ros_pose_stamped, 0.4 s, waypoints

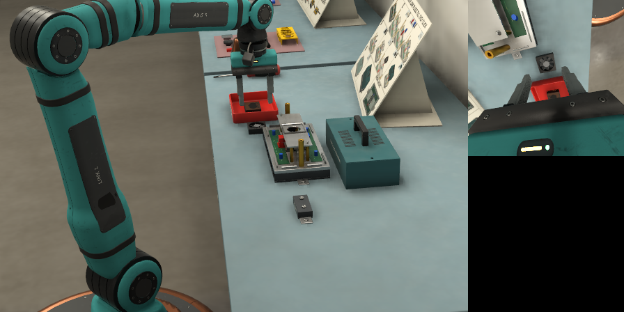R 489 151 87, 0 -1 -100, -93 35 0, 61. Base. Camera -268 -1447 782, 36 83 -43, 91 -42 -5
pose: {position: {x: 0.4886, y: 0.1509, z: 0.0870}, orientation: {x: 0.568, y: -0.823, z: 0.004, w: 0.002}}
gripper: {position: 0.0610}
base: {forward: 0.0000, left: 0.0000, turn_left: 0.000}

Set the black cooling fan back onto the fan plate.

pose: {position: {x: 0.4886, y: 0.1510, z: 0.0173}, orientation: {x: 0.568, y: -0.823, z: 0.001, w: 0.000}}
